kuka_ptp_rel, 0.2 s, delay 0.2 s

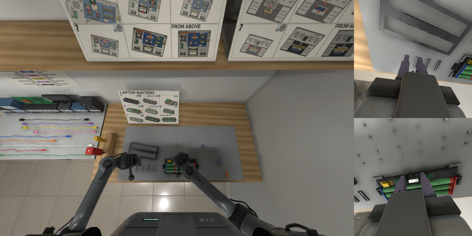R joints -11 8 -48 92 12 -79 35, 239 -22 37, 0 0 -100, 1 -100 0, 39. L joints -24 25 -5 108 -65 -67 79, 227 272 75, 0 0 -100, 1 -100 0, 22. Torso joints 640. Base. Head 0 69. Camera 216 0 947, 36 0 -93, 0 -100 0

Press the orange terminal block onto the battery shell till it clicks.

R: PTP_REL {A1 -0.72, A2 1.77, A3 0.13, A4 3.93, A5 -1.10, A6 -2.24, A7 -1.61}
L: PTP_REL {A1 -0.01, A2 -0.01, A3 -0.06, A4 0.00, A5 0.07, A6 -0.01, A7 -0.02}
